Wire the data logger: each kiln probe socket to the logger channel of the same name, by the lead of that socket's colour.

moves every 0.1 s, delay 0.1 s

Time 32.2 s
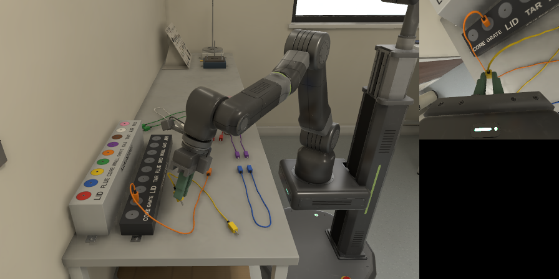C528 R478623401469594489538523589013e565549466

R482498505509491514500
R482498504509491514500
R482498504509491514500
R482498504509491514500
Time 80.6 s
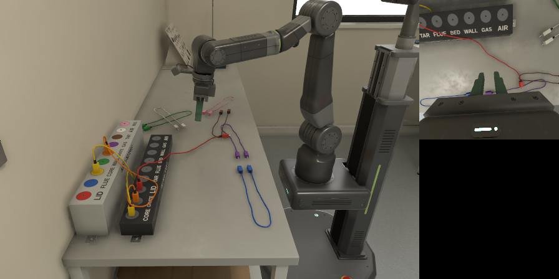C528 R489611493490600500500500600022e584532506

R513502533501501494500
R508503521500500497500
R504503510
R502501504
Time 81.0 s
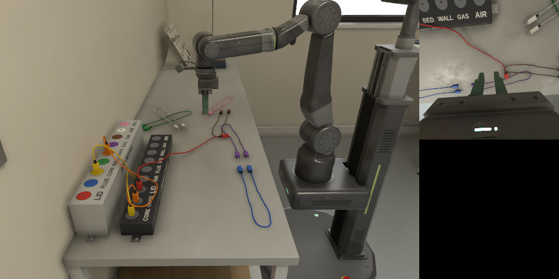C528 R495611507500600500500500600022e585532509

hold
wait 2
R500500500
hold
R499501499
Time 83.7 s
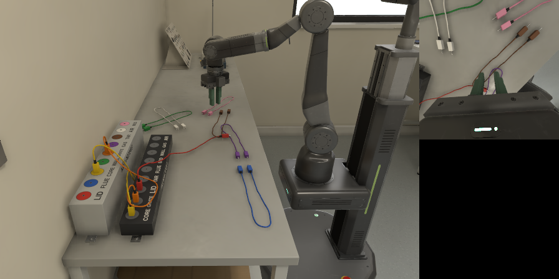C528 R505622552500600500582500557022e584532517

R507506528501518500500
R507506528501518500500
R507506529501518500500
R507506529500518500500
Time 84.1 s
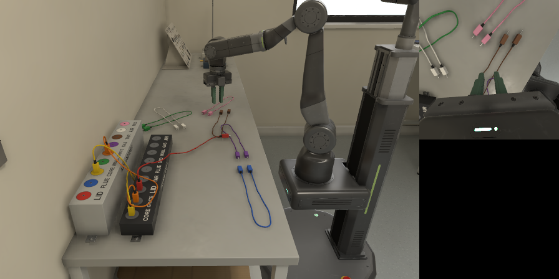C528 R507625565500600500595499532022e582533521

R507506529500518500500
R507506529501518500500
R507506528501518500500
R507506528500518500500
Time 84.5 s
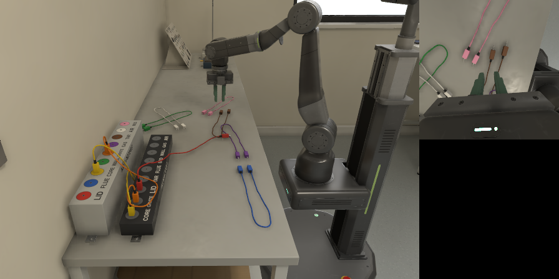C528 R510628578501600500600499506022e578534526

R507508530500515500500
R507510530501512500500
R506510524501507500500
R504507516501503500500
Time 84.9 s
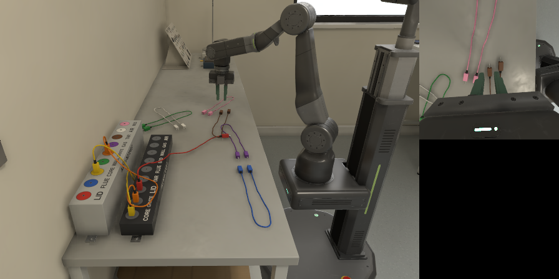C528 R513631591501600500598499483022e574536532

R502504507
hold
R501499499500500500500
hold
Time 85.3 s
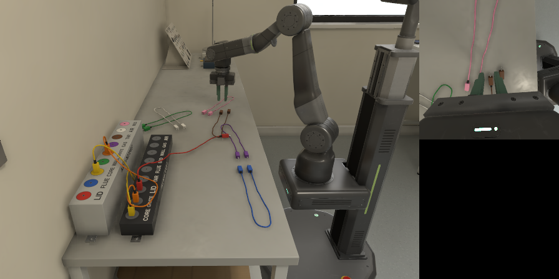C528 R514634595501600501598499480022e573537534

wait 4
R501499499
hold
hold
R500504492500501501500
R499510485
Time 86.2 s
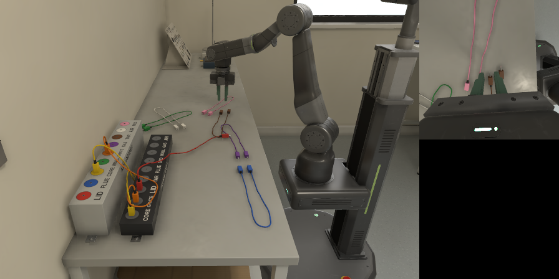C528 R514634595501600501598499479022e573537534

R497515479500502501500
R497519477
R498519482500502500500
R499516490
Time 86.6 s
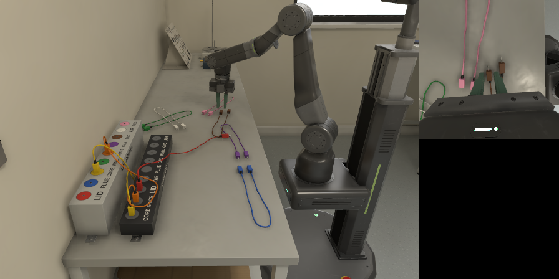C528 R513641586500600501597500477022e573536532

R500512496
R501508499
hold
hold
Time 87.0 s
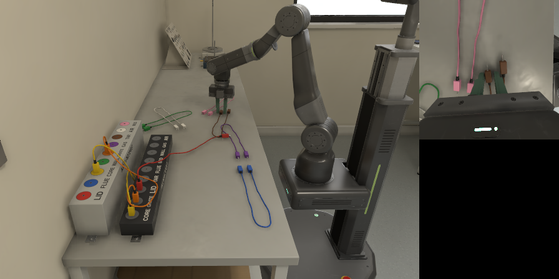C528 R513646585500600500597500476022e571537532

hold
R501500499500500500478
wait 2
R500499500
hold
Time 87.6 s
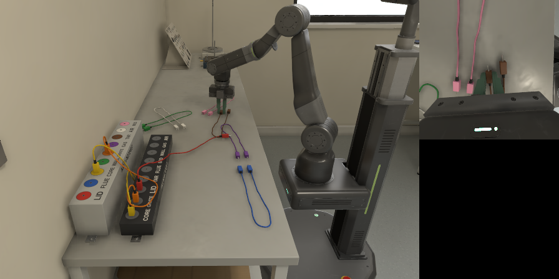C528 R513646585500600500597500476013e570537532

hold
R501497499
R501492499
R499487496500497501500
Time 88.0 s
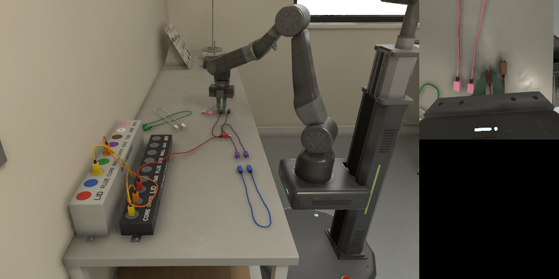C528 R513645585500600500597500476013e571537532

R498484491500494501500
R496484485500490500500
R494487479500485500500
R493489476500482500500
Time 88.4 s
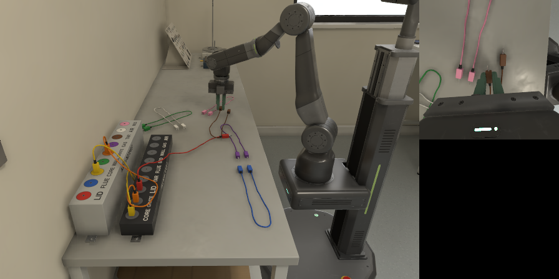C528 R511639580499600500599501488013e574536529

R494491475500481500500
R493491475500481500500
R492491474500481500500
R492491474499481500500
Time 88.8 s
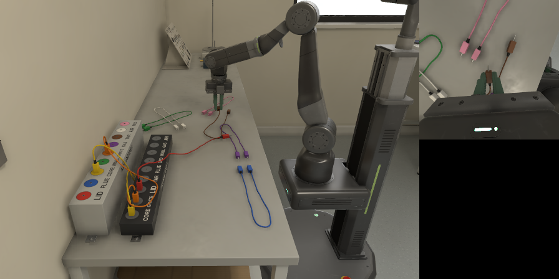C528 R508635570499600501599501516013e577534525

R493492475499481500500
R493493475500482500500
R494495474500481500500
R494496473500481500500
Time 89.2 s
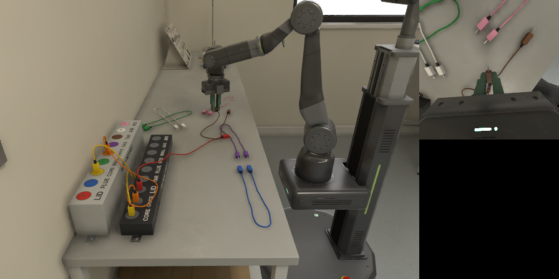C528 R505632559500600500590500543013e579533521

R494497473500481500500
R494497473499481500500
R494497474499482500500
R494497474500482500500
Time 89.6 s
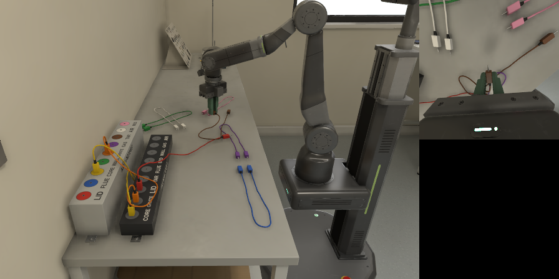C528 R502631547500600500574500567013e580533518

R494497473500481500500
R494497473500481500500
R494497474499481500500
R494497474499481500500
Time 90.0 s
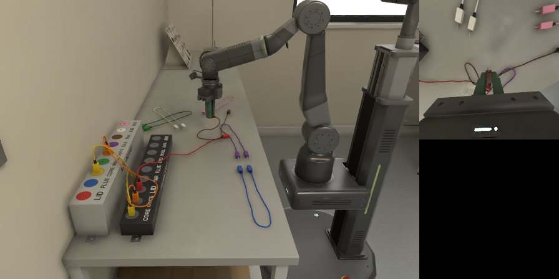C528 R499630536500600500553500585013e580533515

R494497474500481501500
R495498479500486501500
R498499490
hold
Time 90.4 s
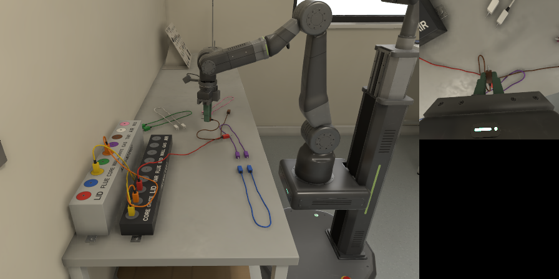C528 R496629526499600500531500595013e580533512

R501499500500500500500
hold
R500499494500495500500
R498499484500488500500
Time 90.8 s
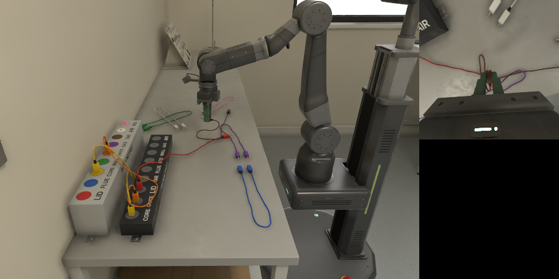C528 R496629526499600500530500595013e580533512

R498500475500483500500
R500501473500481500500
R501502473500481500500
R502502473499481500500
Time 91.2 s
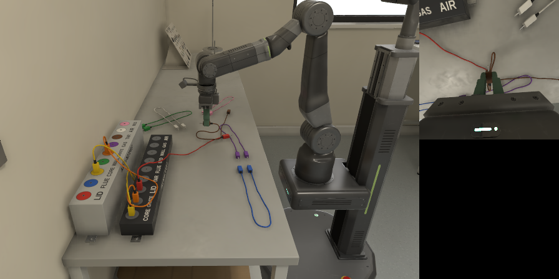C528 R496629516500600500505500600013e580533510

R503502473499481500500
R503502473500481500500
R503503473500481500500
R503503473500482500500
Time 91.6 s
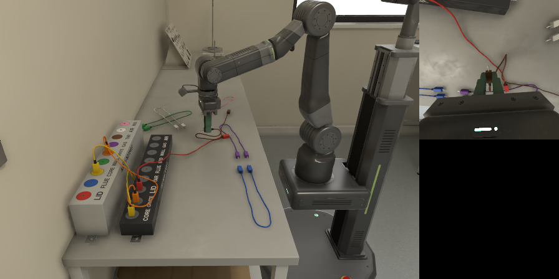C528 R496630504500600500477500597013e580533508

R503503473499482500500
R503503473499481500500
R503503474500481500500
R503502474500481500500
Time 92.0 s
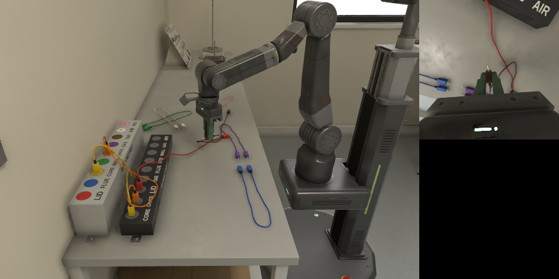C528 R497632492500600500451500587013e580533505

R503502473500481500500
R503503473499481500500
R503505474499481500500
R504506475500482500500
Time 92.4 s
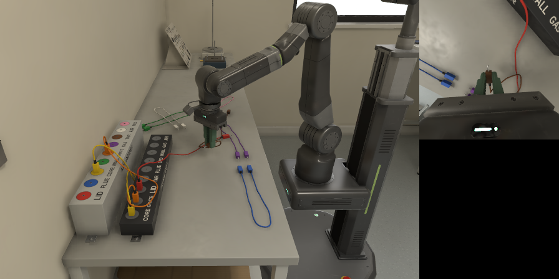C528 R498633481500600500428501569013e579533501

R505508474500482500500
R506510473499483500500
R506513473499486500500
R505514476500491500500
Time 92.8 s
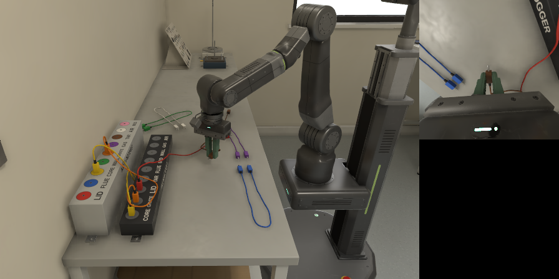C528 R500638469501600500413501548013e577535497

R504515482500495500500
R502514490
R501512496
R501508500
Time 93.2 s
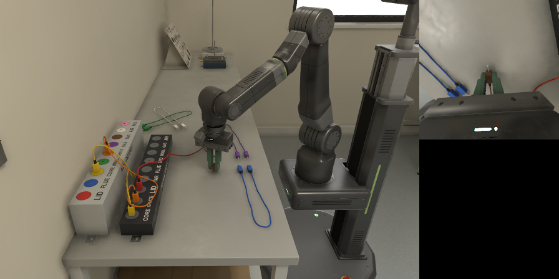C528 R502644462501600500409501542013e574536493

R501504501
hold
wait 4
R500500502
hold
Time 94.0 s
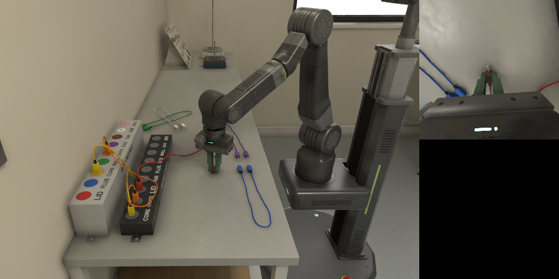C528 R502646462501600500410501543013e573537492

hold
R501499501
hold
R501499501500500500510
R501499500500500500509
hold
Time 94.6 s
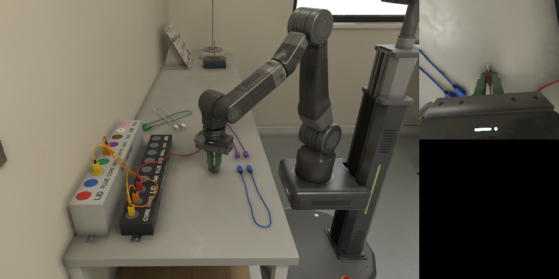C528 R502646463501600500410501543013e573537492

hold
R500498501
R500491501
R500483501
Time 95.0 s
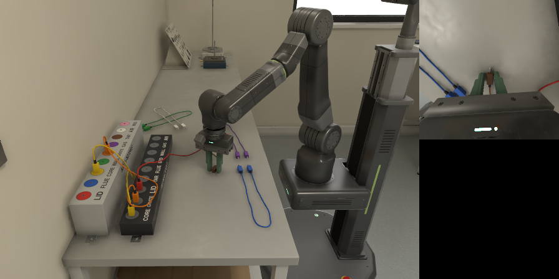C528 R502646462501600500410501543022e573537492

R501480501
R501481501
R501488500
hold
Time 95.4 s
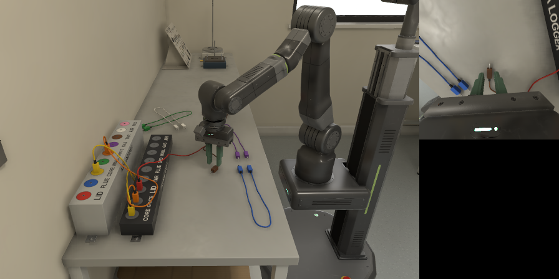C528 R502638463501600500410501543022e576535494

R500499500
hold
R501499501
R501495504501502499500
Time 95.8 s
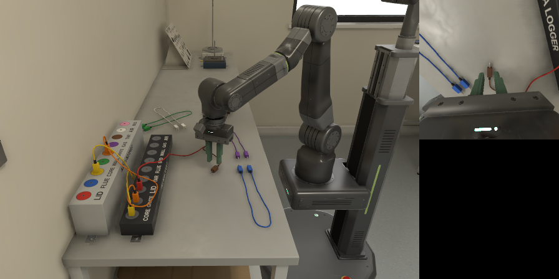C528 R502637462501600500410501543022e577535494

R501489508503504497500
R501482514507506494500
R501477520509508492500
R501477527510510491500
